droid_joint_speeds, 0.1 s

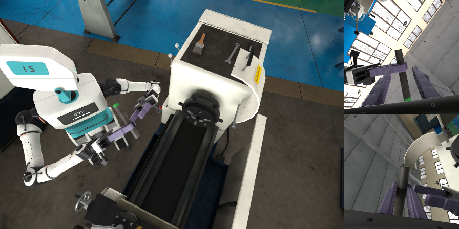R joints 81 12 -61 96 -37 -1 -113, 468 194 1405, 18 86 47, -53 49 -70, 24. L joints 8 62 24 132 -56 16 103, 431 231 1374, 59 -65 47, 27 71 65, 58. Torso joints 362. Camera 803 121 2081, -38 33 -87, 54 84 8

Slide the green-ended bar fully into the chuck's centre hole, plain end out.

[-0.52, -0.38, 0.45, -0.05, 0.38, 0.25, 0.44, 1.00, 0.04, 0.05, -0.05, -0.01, 0.01, -0.05, 0.02, 0.55, 0.000]
